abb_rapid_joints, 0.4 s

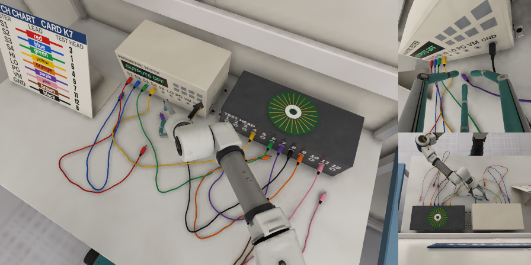R joints 107 45 -108 94 -76 31 -11, 690 -3 56, 43 59 -68, -40 -55 -73, 35, tips 0 -24 199, 20 12 199, -21 12 200. Torso joints 252. Base. Camera 386 -288 724, 40 21 -89, 47 -88 0
MoveAbsJ [106.6,45.1,-108.0,94.4,-75.9,31.4,-11.4], vmax, fine, tool0;
g_MoveTo 35.0;
Set_thumb [0.0,-24.0,199.2];
Set_index [20.4,12.0,199.5];
Set_middle [-20.8,12.1,199.5];
Set_torso [252.4];
Set_base [0.0,0.0,0.0];

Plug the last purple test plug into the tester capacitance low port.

MoveAbsJ [110.5,39.1,-114.5,95.4,-86.7,26.4,7.3], vmax, fine, tool0;
g_MoveTo 21.5;
Set_thumb [0.0,-17.8,198.2];
Set_index [12.6,7.9,197.5];
Set_middle [-13.0,7.1,197.5];
Set_torso [253.5];
Set_base [0.0,0.1,0.0];
